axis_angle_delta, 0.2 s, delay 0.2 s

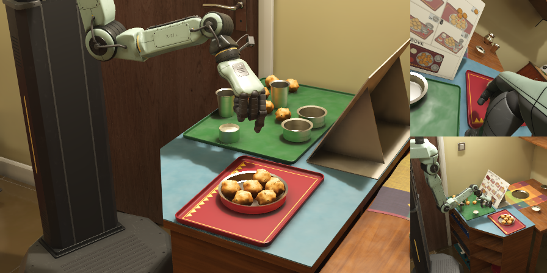R 558 209 103, 0 -1 -100, 99 -13 0, 37, tips 20 17 149, 19 94 150, 8 53 90, -13 48 80. Camera 1797 -844 861, -72 53 -44, 60 80 -3

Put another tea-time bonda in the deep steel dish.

position: -6.1 7.6 0.0; rotation: 0.04 0.03 1.00 16.9; gripper: 3.6; thumb: 0.0 0.0 0.0; index: 0.0 0.0 0.0; middle: 0.0 0.0 0.0; ring: 0.0 0.0 -0.1
